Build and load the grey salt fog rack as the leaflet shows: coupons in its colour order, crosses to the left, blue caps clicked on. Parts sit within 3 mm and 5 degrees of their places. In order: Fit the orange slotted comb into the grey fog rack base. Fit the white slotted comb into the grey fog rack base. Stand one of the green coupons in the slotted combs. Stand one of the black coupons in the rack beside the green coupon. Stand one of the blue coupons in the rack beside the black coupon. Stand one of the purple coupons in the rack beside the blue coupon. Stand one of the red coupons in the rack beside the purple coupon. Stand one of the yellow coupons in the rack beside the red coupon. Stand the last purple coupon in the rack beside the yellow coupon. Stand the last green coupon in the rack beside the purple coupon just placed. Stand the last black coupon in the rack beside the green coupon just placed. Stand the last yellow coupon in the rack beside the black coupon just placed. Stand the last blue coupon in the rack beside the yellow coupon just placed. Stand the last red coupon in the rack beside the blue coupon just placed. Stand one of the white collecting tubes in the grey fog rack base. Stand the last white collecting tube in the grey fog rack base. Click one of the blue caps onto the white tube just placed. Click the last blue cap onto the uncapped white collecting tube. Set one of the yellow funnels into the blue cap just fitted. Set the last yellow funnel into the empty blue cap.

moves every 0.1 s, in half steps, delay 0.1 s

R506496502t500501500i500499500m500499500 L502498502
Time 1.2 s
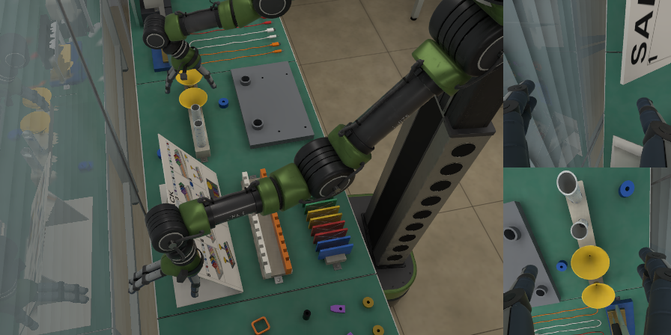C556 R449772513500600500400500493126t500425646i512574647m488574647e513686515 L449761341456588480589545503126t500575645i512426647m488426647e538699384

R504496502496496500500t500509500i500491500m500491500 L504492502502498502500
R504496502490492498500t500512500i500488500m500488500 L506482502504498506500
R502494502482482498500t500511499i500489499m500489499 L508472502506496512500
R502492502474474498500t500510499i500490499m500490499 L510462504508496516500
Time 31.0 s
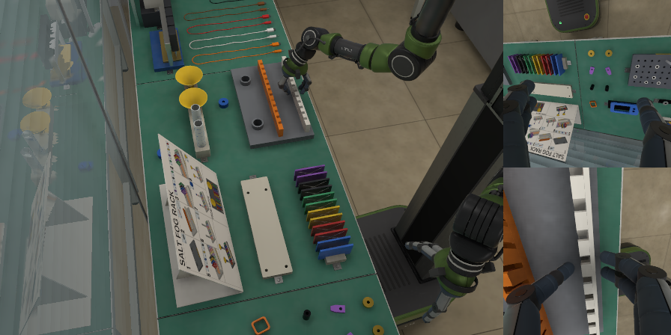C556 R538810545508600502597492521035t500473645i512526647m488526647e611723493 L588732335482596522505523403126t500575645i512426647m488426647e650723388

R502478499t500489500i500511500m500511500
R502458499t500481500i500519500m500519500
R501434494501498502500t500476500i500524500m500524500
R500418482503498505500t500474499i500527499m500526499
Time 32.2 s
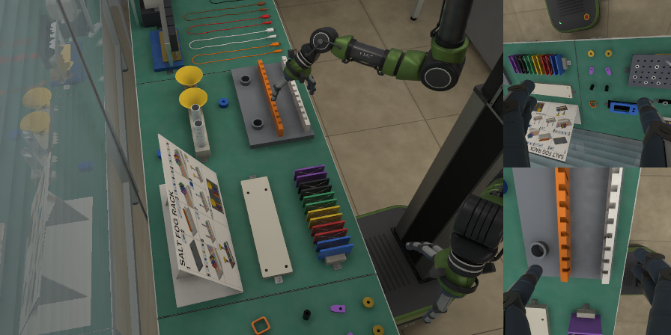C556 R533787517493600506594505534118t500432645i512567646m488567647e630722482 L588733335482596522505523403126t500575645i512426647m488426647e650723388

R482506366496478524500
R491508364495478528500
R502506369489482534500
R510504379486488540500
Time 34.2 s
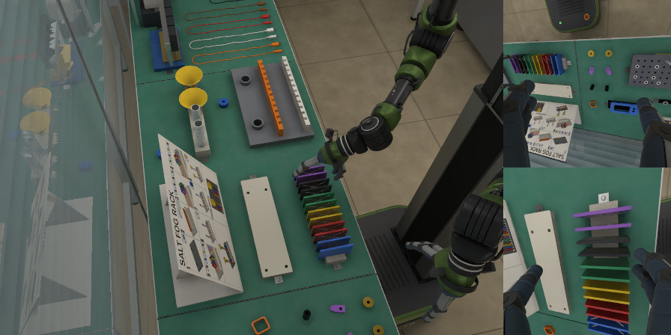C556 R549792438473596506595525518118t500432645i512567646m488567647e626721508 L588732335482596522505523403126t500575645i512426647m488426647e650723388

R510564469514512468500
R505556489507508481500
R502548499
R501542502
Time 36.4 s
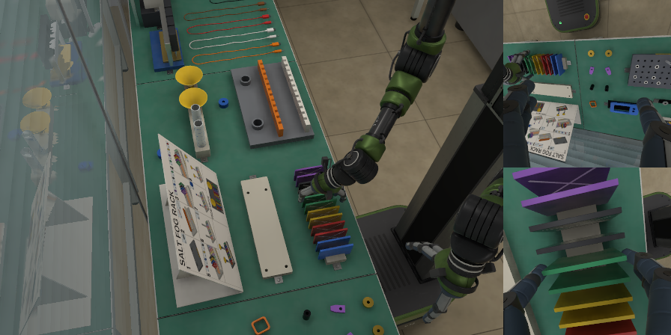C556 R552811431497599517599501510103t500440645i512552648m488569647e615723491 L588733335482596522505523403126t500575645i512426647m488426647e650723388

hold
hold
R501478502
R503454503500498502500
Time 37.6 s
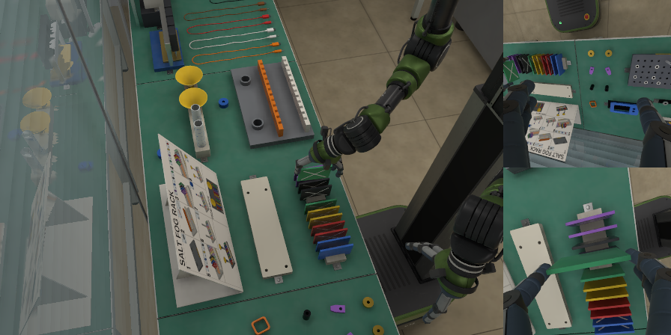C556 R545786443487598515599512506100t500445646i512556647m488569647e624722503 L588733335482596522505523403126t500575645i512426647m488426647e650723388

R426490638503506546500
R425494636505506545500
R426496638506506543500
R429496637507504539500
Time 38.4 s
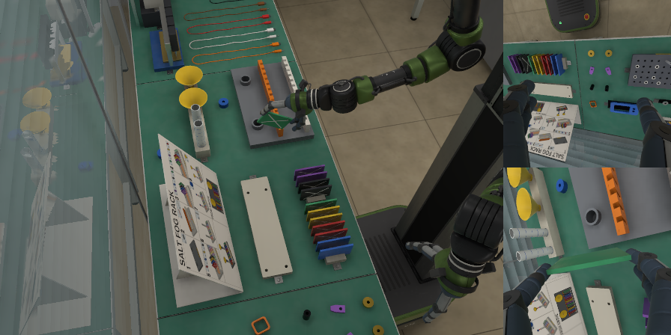C556 R519782491445581520583556501100t500446646i512557647m488569647e644718496 L588732335482596522505523403126t500575645i512426647m488426647e650723388

R474502644496494499500
R484498645491492494500
R494492647487490486500
R505490654483488479500
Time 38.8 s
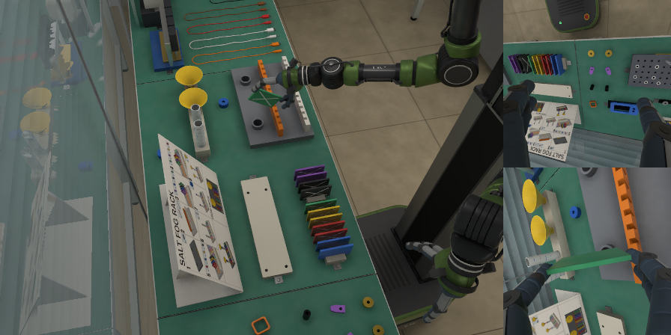C556 R513782515442580517581558503100t500446646i512556647m488569647e638720483 L588732335482596522505523403126t500575645i512426647m488426647e650723388

R514488658480486472500
R521488662478486466500
R523490663477484461500
R523492663476486457500
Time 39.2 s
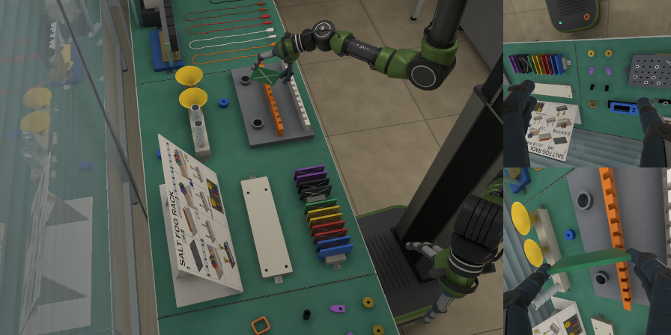C556 R514780541453588503588547504100t500446646i512557647m488569647e620723486 L588733335482596522505523403126t500575645i512426647m488426647e650723388

R519498662475486452500
R515508661475488451500
R511526639482492456500
R510546610490496465500
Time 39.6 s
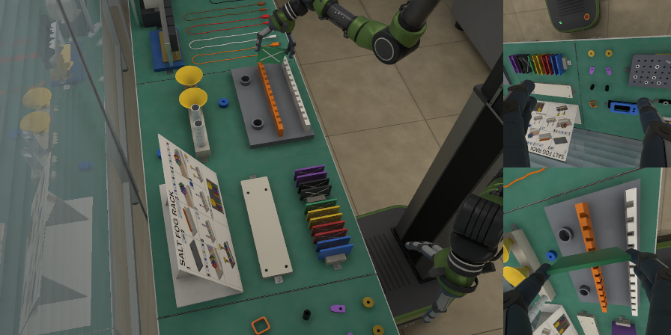C556 R518781569479597486597522507100t500446646i512556647m488569647e599720511 L588732335482596522505523403126t500575645i512426647m488426647e650723388

R508552568498500477500
R504548532
R504532507
hold
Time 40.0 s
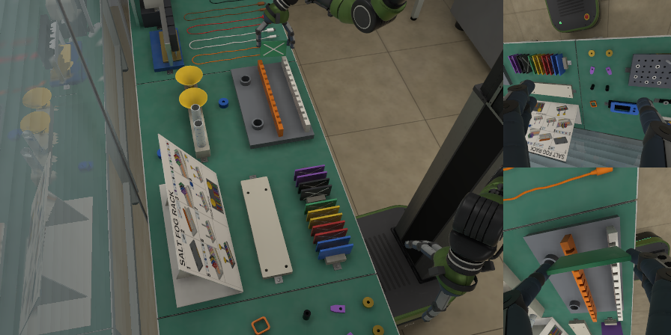C556 R519790584495598480600506507100t500446646i512556647m488569647e587711529 L588732336482596522505523403126t500575645i512426647m488426647e650723388

hold
hold
hold
R499504498498500500500
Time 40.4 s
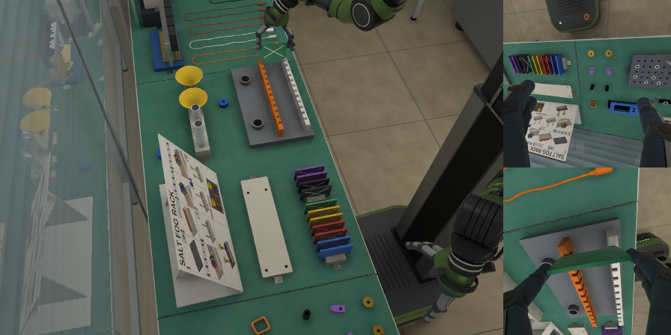C556 R519792584495598481600506507100t500446646i512556647m488569647e587710529 L588732335482596522505523403126t500575645i512426647m488426647e650723388

R495506497494502500500
R497510495
R501510494
R507510496
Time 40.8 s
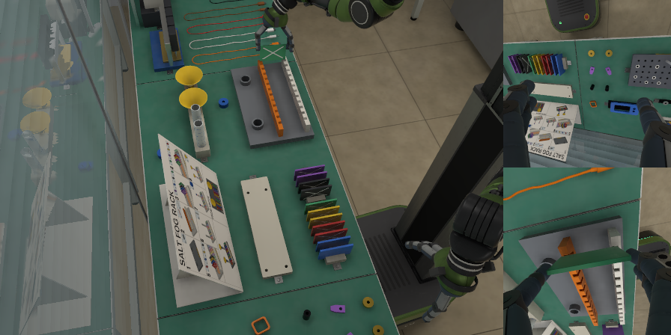C556 R518793584495598479600506506100t500446646i512556647m488569647e585709531 L588732336482596522505523403126t500575645i512426647m488426647e650723388

R511508497
R510510494
R506512493500500498500
R500518492501498494500
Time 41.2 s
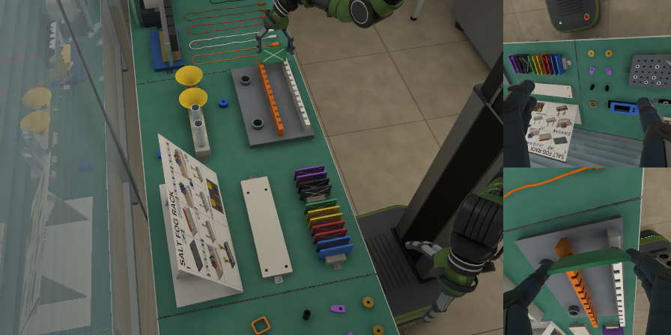C556 R519795583495598478600506506100t500445646i512556647m488569647e586709531 L588732336482596522505523403126t500575645i512426647m488426647e650723388

R496520491502496490500
R495522488503496488500
R497520489503496488500
R498512491
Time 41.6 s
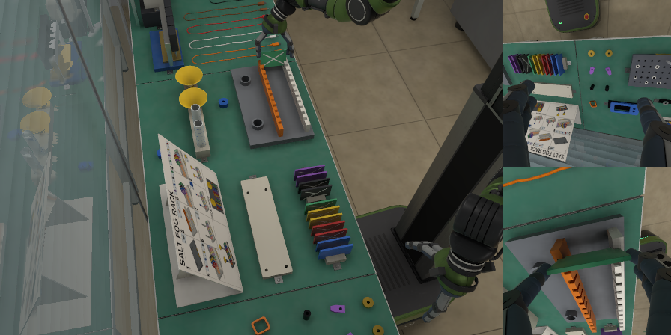C556 R519799582500598479600501508100t500446646i512556647m488569647e583707532 L588732336482596522505523403126t500575645i512426647m488426647e650723388

R501508494
R503502497
hold
hold
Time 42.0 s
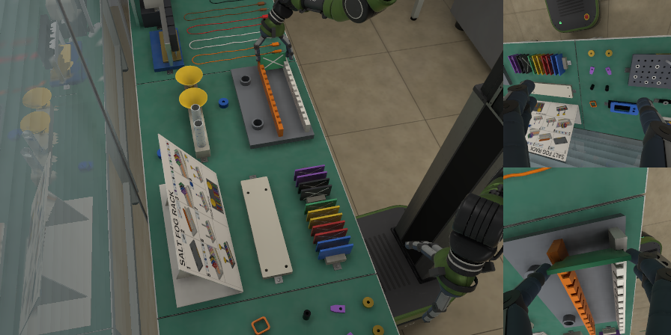C556 R518802581504598480600498509100t500446646i512556647m488569647e581706533 L588732336482596522505523403126t500575645i512426647m488426647e650723388

hold
hold
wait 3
Rt500487500i500509500
hold
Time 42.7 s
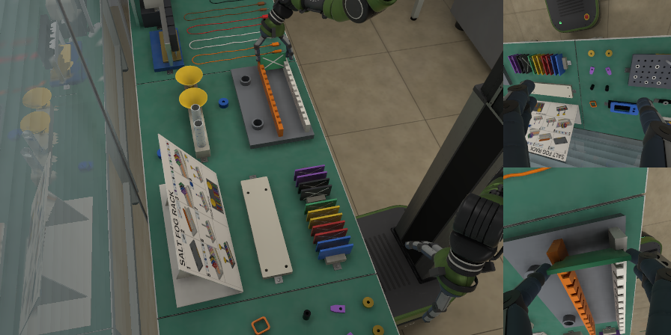C556 R518802581504598480600498509100t500445646i512557647m488569647e581706533 L588732336482596522505523403126t500575645i512426647m488426647e650723388

Rt500486499i500510499
Ri500507499
Rt500499499i500502499
hold
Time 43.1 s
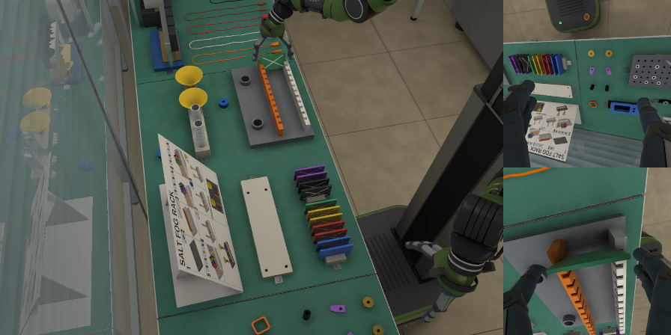C556 R518802581504598480600498509119t500432646i512567647m488569647e581706533 L588732336482596522505523403126t500575645i512426647m488426647e650723388

Rt500502500i500498500
Rt500501500i500499500
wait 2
R501478504t500499500i500501500m500498500
R500458508
R497434503499498506500
R496424484497498512500
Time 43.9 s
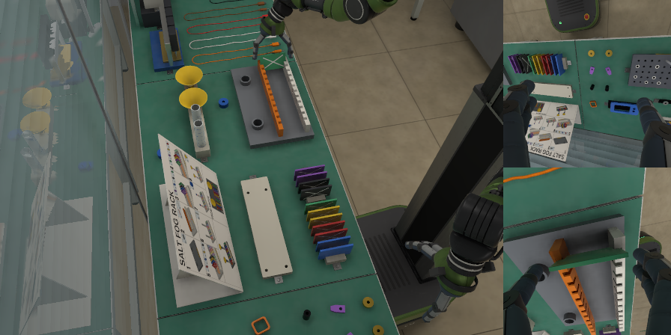C556 R518799582504598480600498509117t500432646i512567647m488567647e582707532 L588732336482596522505523403126t500575645i512426647m488426647e650723388

R495432445502500523500
R495450404509502531500
R496472367516504541500
R494486350521508547500
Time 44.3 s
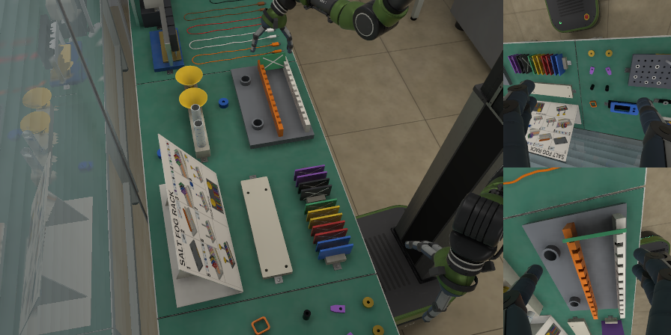C556 R517788575493598482599509509118t500432646i512567647m488567647e591715520 L588732336482596522505523403126t500575645i512426647m488426647e650723388

R494496342525512548500
R494502342528514546500
R498506343527516542500
R502508346525516539500
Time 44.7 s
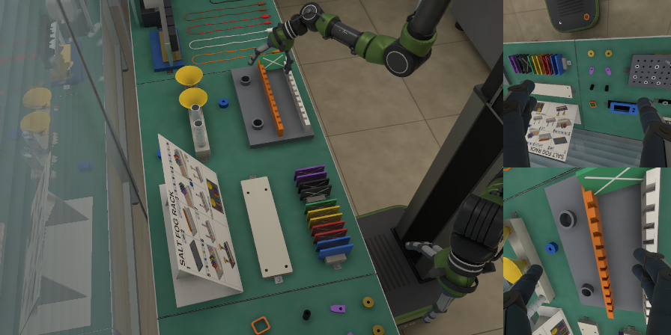C556 R514786549466594497594534507118t500432646i512567647m488567647e611723494 L588732335482596522505523403126t500575645i512426647m488426647e650723388

R504506351524514535500
R510502354521514530500
R523508357518512517500
R537516359513510505500
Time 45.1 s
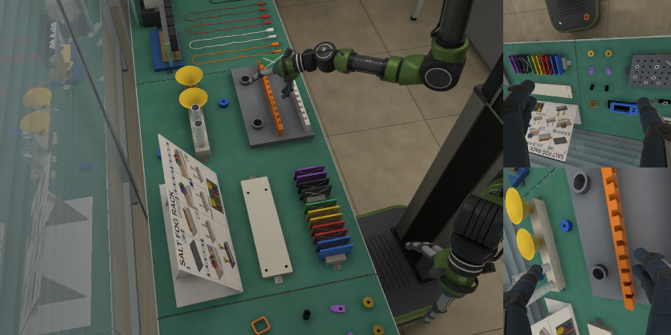C556 R513786523447584514585552506118t500432646i512567647m488567647e632721482 L588733335482596522505523403126t500575645i512426647m488426647e650723388

R547514361507506496500
R550508364502504492500
R556506366498500485500
R564506368497496479500
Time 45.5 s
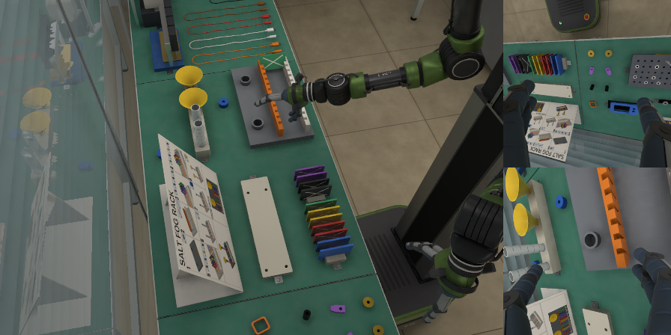C556 R520788499448582522585553505118t500432646i512567647m488567647e643719492 L588732335482596522505523403126t500575645i512426647m488426647e650723388

R568506367495494472500
R574506368494494466500
R576510369495494462500
R574512368496494458500
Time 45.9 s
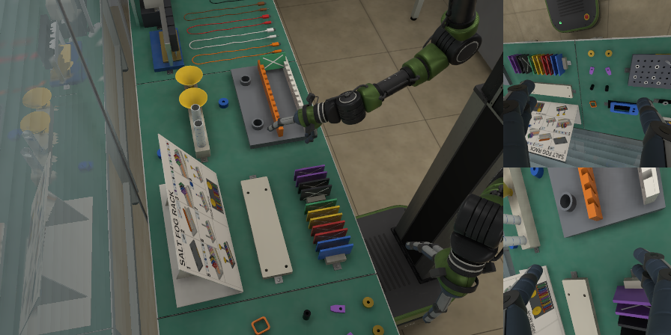C556 R531790476460589520591540506118t500432646i512567647m488567647e641718505 L588732335482596522505523403126t500575645i512426647m488426647e650723388

R570524369497494456500
R566534374497494454500
R554552398498494460500
R537564425498496468500
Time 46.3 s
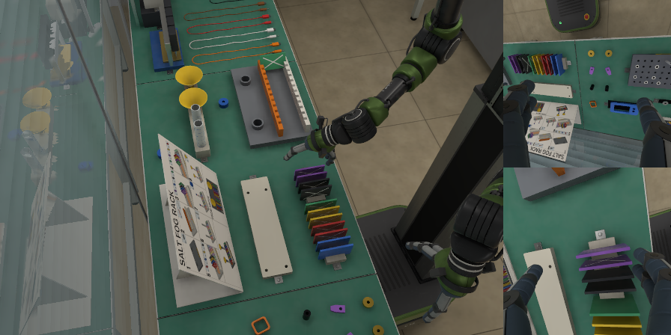C556 R544794454482597518598516509118t500432646i512567647m488567647e629721506 L588732335482596522505523403126t500575645i512426647m488426647e650723388

R521564458499498479500
R509556482
R503548497
R500544502
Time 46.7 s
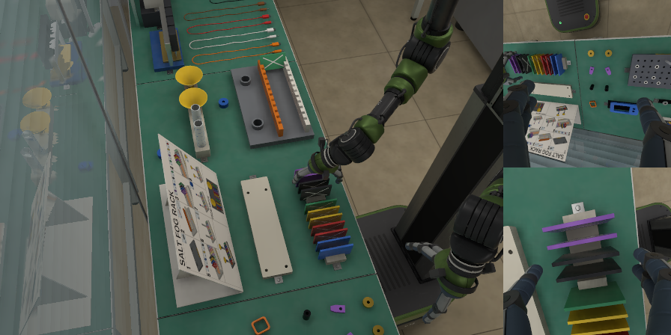C556 R550804444496598518599502511118t500432646i512567647m488567647e621723499 L588733335482596522505523403126t500575645i512426647m488426647e650723388

R500530502
hold
hold
R502500500
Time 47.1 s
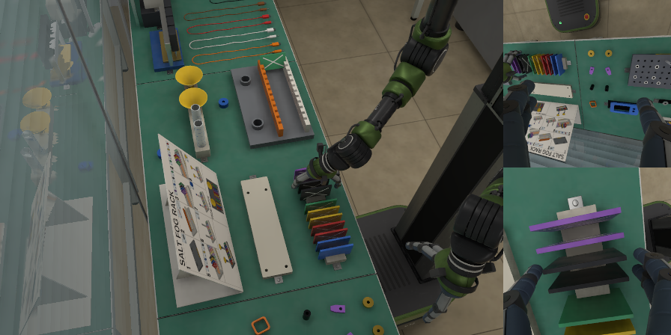C556 R550810444497598517599501511118t500432646i512567647m488567647e620723497 L588732335482596522505523403126t500575645i512426647m488426647e650723388

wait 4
R501500504
hold
hold
hold
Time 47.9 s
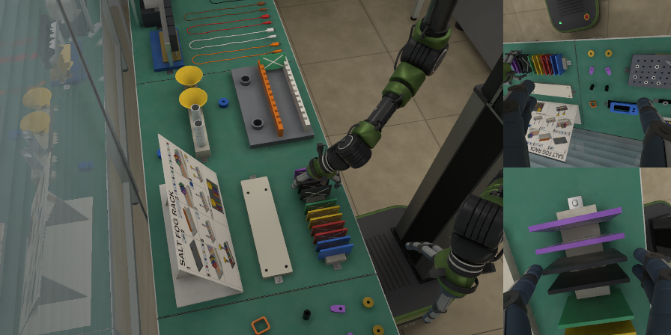C556 R550811444497598517599501511118t500432646i512567647m488567647e620723497 L588733335482596522505523403126t500575645i512426647m488426647e650723388

Rt500506500i500493500m500502500
Rt500511500i500484502
Ri500484502
Ri500485501
Rt500504499i500487499
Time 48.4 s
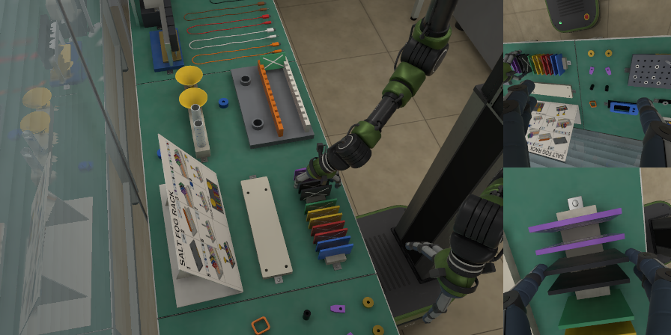C556 R550811444497598517599501511104t500441646i512555648m488569647e620723497 L588733335482596522505523403126t500575645i512426647m488426647e650723388

Rt500506500i500484500
R500498500t500509500i500480499
Rt500513501i500477499
Rt500516501
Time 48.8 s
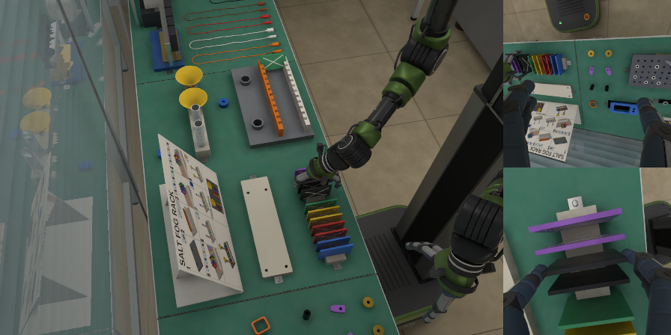C556 R550811444497598517599501511103t500440644i512551648m488569647e620723497 L588733335482596522505523403126t500575645i512426647m488426647e650723388

Rt500519502
hold
hold
R502476500
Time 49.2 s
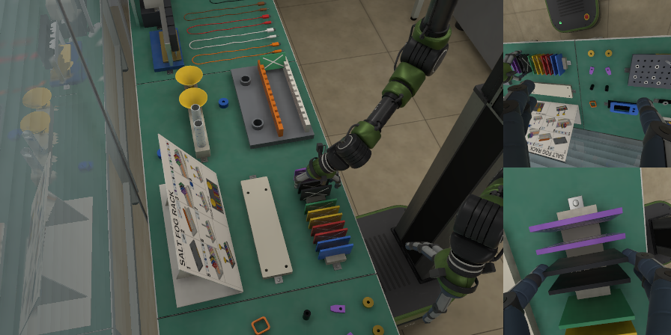C556 R549811444497598517599501511102t500442645i512552647m488569647e620723497 L588733335482596522505523403126t500575645i512426647m488426647e650723388

R502452500
R502428500
R501414504498502501500
R490404524492508506500
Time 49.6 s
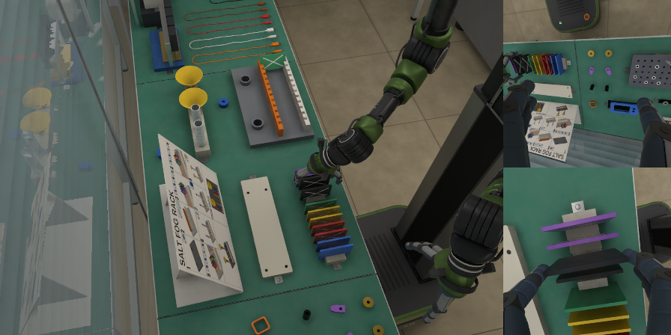C556 R549802444497599517599502511101t500442645i512553647m488569647e622723499 L588733335482596522505523403126t500575645i512426647m488426647e650723388

R475402549488514514500
R458420584492516525500
R443444612499514537500
R434466630505512547500
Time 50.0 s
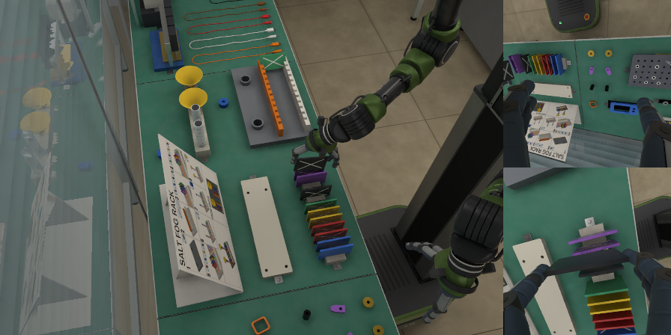C556 R544787453488599512599511503101t500442645i512553647m488569647e629721505 L588733335482596522505523403126t500575645i512426647m488426647e650723388

R429480635510508550500
R427488634513508549500
R425494634514506545500
R427498636513506540500
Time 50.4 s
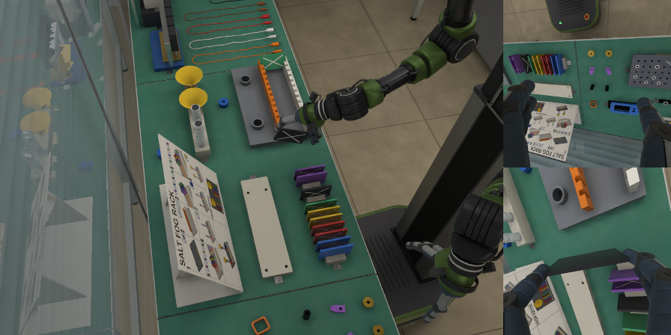C556 R531783476463591518592538498101t500443645i512553647m488569647e641718506 L588732335482596522505523403126t500575645i512426647m488426647e650723388

R431500637512504534500
R441500636508502525500
R448498633506500518500
R459494632501494513500
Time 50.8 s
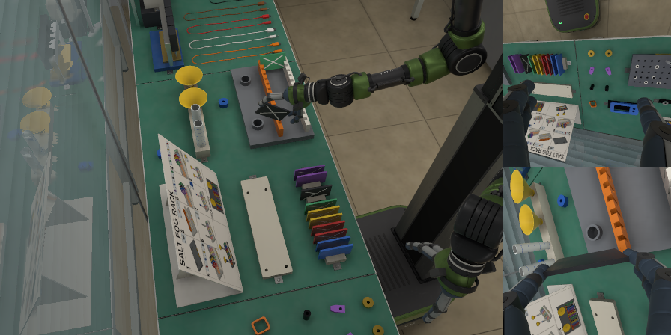C556 R518783500447581524583555499101t500443645i512553647m488569647e644718494 L588732335482596522505523403126t500575645i512426647m488426647e650723388

R469488630496490507500
R484486630490486498500
R503490629487486486500
R516496632482486475500
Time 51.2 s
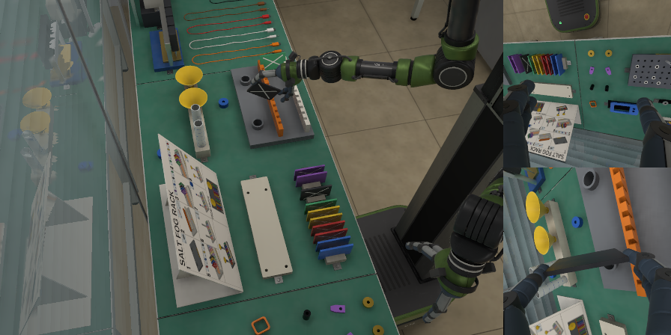C556 R512781522443580518581558502101t500443645i512553647m488569647e637720483 L588732335482596522505523403126t500575645i512426647m488426647e650723388

R526496636479486468500
R528492645476484463500
R528492651474484456500
R525498657471484451500
